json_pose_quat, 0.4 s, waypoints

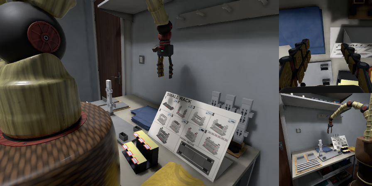R 698 250 369, 13 1 -99, 5 -100 0, 66. Base. Camera 39 -376 514, 56 78 -29, 81 -58 1
{"arm": {"position": [0.698, 0.250, 0.369], "rotation": [0.003, -0.998, -0.026, -0.066], "gripper": 0.066}, "base": [0.000, 0.000, 0.000]}

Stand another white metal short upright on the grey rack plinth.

{"arm": {"position": [0.786, 0.126, 0.365], "rotation": [0.001, -0.998, -0.016, -0.067]}}
